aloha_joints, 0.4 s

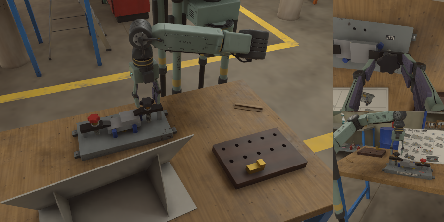R joints 5 114 77 98 64 99 69, 470 -407 136, 0 0 -100, -6 100 0, 57. Torso joints 558. Base. Camera 1218 -601 731, -72 26 -65, 36 93 -2
[0.082, 1.998, 1.340, 1.707, 1.108, 1.724, 1.204, 0.48, 0.558, 0.000, 0.000, 0.000]

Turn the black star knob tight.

[0.079, 2.003, 1.347, 1.711, 1.104, 1.713, 0.250, 0.48, 0.559, 0.000, 0.000, 0.000]
